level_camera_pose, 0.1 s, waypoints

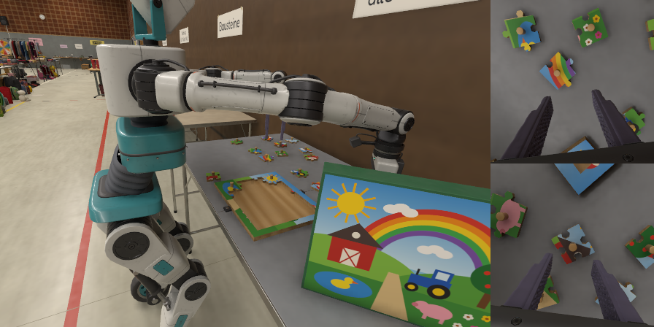R 386 389 601, 0 100 0, 39 0 92, 58. L 148 330 1080, 0 100 0, 100 0 -9, 58. Base. Camera 458, 2 40 92, 100 -4 0
R596597400500600500539500592058 L537582520500600500600500491058 B500500500

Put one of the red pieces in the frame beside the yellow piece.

R597598400500600500538500592058 L537583520500600500600500491058
